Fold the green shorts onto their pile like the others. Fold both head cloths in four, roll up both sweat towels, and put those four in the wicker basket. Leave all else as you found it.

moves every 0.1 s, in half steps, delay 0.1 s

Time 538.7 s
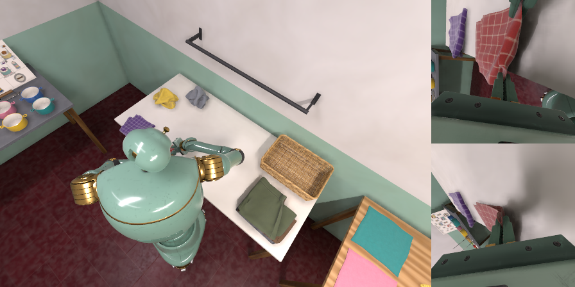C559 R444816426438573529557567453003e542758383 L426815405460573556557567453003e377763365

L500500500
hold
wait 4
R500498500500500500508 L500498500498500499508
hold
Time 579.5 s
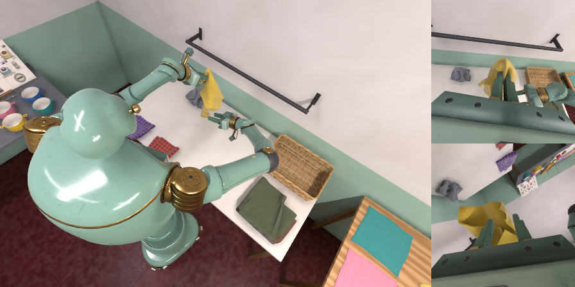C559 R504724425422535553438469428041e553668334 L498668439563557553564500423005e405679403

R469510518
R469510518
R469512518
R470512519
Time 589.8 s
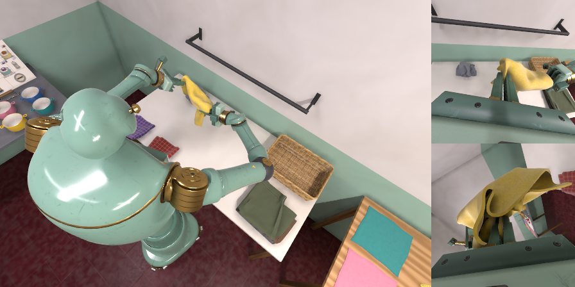C559 R491708425416520551506596472004e552679328 L469683443569556546555500416005e372693402

R496480489530490484500 L476510490500506500500
R496480491530492484500 L478508491
R494482490530490486500 L476508490501504498500
R494480490530490486500 L477508488501506498500
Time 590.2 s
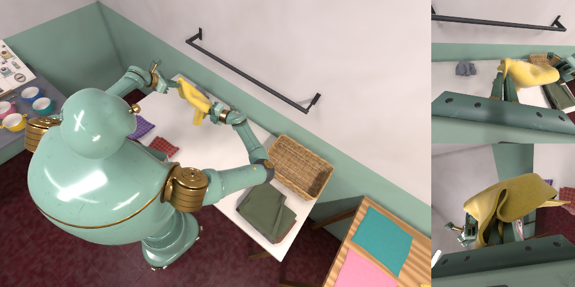C559 R490704423415518550517598493004e553679327 L464685442571556544552500415005e367694400

R494480490529492483500 L476508490500506500500
R496482491529492483500 L476508490500506500500
R496480491530490486500 L478508486500506500500
R494482490529490488500 L477508488501506498500
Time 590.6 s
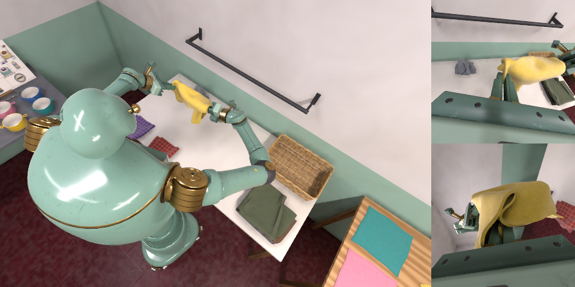C559 R489700421414518548530593519004e553678325 L459687439573555541549500413005e359695398

R494482490530490486500 L477508488
R493482492530492486500 L478508486499504497500
R493480492529492488500 L477508488500506500500
R496480491528490489500 L478506486500506500500
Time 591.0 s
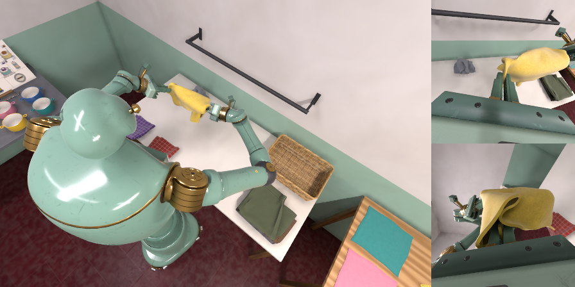C559 R487696419413516546537583542004e554679324 L453689437575554538546500411005e352696395

R496482491528490489500 L478506486501504498500
R493482492530492489500 L478508486501504498500
R491482491530492489500 L476508486501504498500
R494482490529492488500 L475506483501504498500
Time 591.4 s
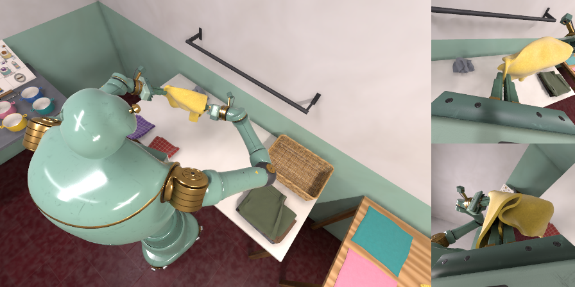C559 R486692417411514543541568561004e554679324 L448691434577553536543500410005e345696391

R494482490529492488500 L475506483500506500500
R493482492529492488500 L477506484500506500500
R493482492528490489500 L477508484501504498500
R494482490528490489500 L476506481501504498500
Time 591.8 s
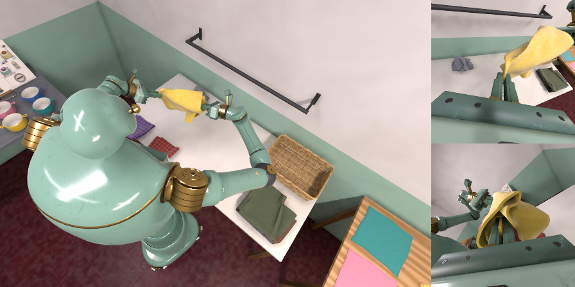C559 R485688416410514541542548577004e554679324 L443692430578552534540500408005e338695388

R494482490530492489500 L476506481501504498500
R493482492530492489500 L476506481499506497500
R493484492528492489500 L476506481e471496477
R493484492528492489500 L476506481500504500500
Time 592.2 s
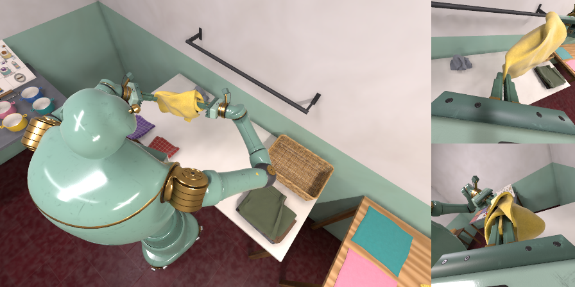C559 R483684414408513538540526588004e554679324 L438694427580551532537500407005e331694383

R493484492526492488500 L479506480501504498500
R493486492523492489500 L481504484501504498500
R495488493520494492500 L484502487
R497492496513496496500 L489502490500502500500
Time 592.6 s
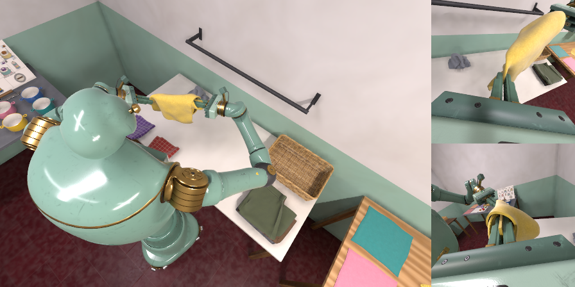C559 R482681412407514535536505593004e554679324 L433695423581550530535500406005e325692379

R499494497506498496500 L494502495500502500500
R499496497503498499500
hold
R500500500
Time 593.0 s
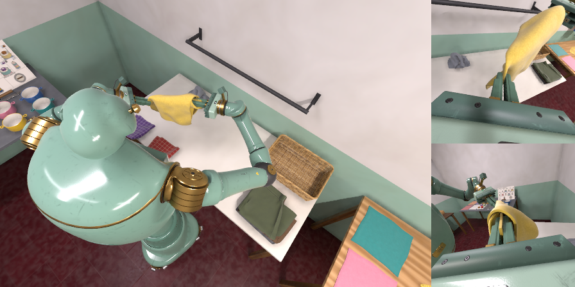C559 R482680412407514534534500594004e554679324 L432695422581550530534500406005e324692378

hold
hold
hold
hold
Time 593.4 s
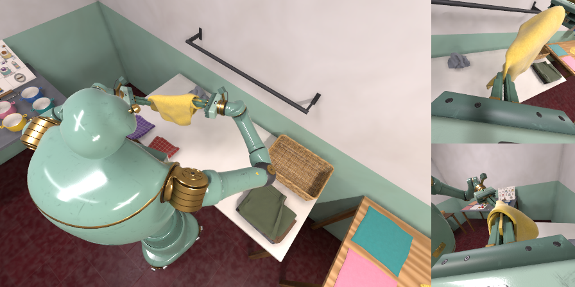C559 R482680412407514534534500594004e553679324 L432695422581550530534500406005e324692378

hold
R500498500499500497500 L501502498
R498498499498500495500 L501508498500502500500
R498500499496500489500 L503516499
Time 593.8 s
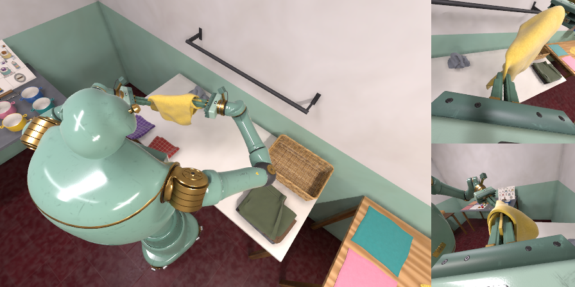C559 R482680412407515534534500594004e554679324 L432695422581550530534500406005e324692378

R497500501495500484500 L505522498501504498500
R496500500493500478500 L509530500501506498500
R496500500490500475500 L511536501501506498500
R496500500489500472500 L512540499501504498500
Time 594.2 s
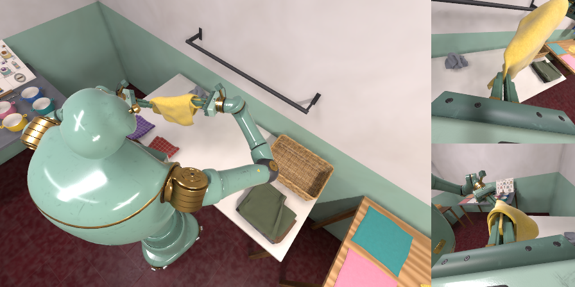C559 R481681412410529533534500594004e556671327 L434702422583549527531500405005e326695376

R496500500490500470500 L514542498501504498500
R495502502492500471500e504450522 L514542498501506498500
R495502502489500472500 L514540498499506497500
R496502503489502472500 L516542499499506497500
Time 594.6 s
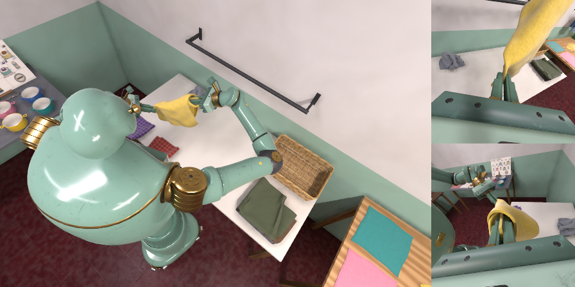C559 R480681412417547530534500594004e556664331 L437710422584548525528500404005e328698374

R497504501491500473500 L517542497502506496500e520524488
R496504500491500473500 L518540496502506496500
R496504500491500473500 L520540497501504498500
R496504500491500473500 L521540497501504498500
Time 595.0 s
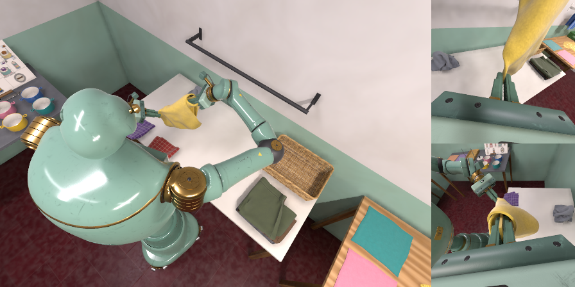C559 R479682413431567526535500594004e554653339 L441720422587545521523500403005e333704371

R495504502491500473500 L522542496499506497500
R495502502491500473500 L522540496499506497500
R495502502490500475500 L522538496502506496500
R496502500492500480500 L521532495
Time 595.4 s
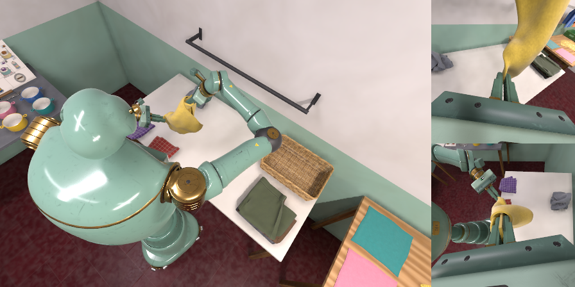C559 R478683413446582520534500594004e550645346 L446730421588544517520499402005e338708371

R496500500495500484500 L515526496501502498500
R498500499496500487500 L511518496500502500500
R498500499497500492500 L508510497500502500500
hold
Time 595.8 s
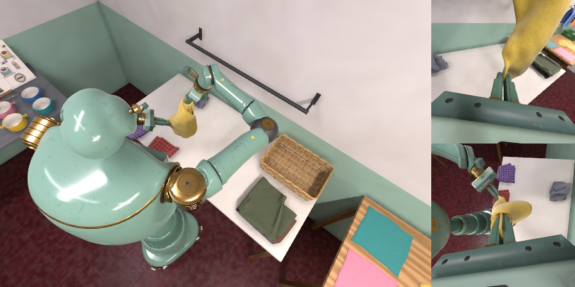C559 R477684414455588516534500594004e547641349 L450735421589542516518500402005e341709370

hold
L498500499
hold
hold
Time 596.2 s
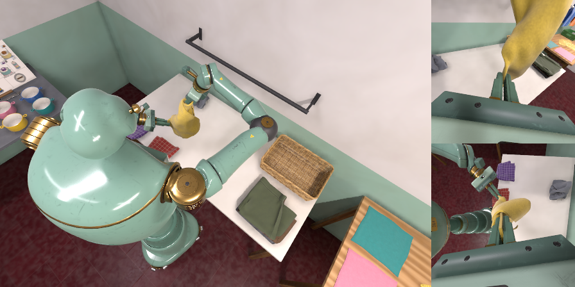C559 R477684414456588516534500594004e547641349 L450735421589542516518500402005e341709370

hold
hold
hold
hold
